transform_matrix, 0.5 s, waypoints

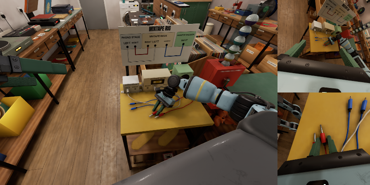R 488 -272 836, -14 54 -83, 97 25 0, 24. L 408 97 1249, 53 -63 -56, -48 -77 42, 110. Base. Camera 139 -29 1403, 67 -25 -70, -35 -94 0
right matrix: -0.208 0.968 -0.139 0.488 0.806 0.250 0.537 -0.272 0.555 0.000 -0.832 0.836; gripper: 0.024
left matrix: 0.698 -0.482 0.529 0.408 -0.051 -0.771 -0.635 0.097 0.714 0.416 -0.563 1.249; gripper: 0.110
base: 0.000 0.000 0.000

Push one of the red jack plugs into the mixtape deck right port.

right matrix: -0.201 0.970 -0.139 0.488 0.812 0.244 0.530 -0.272 0.548 -0.006 -0.836 0.836; gripper: 0.000
left matrix: 0.698 -0.481 0.530 0.408 -0.050 -0.772 -0.634 0.097 0.714 0.416 -0.563 1.249
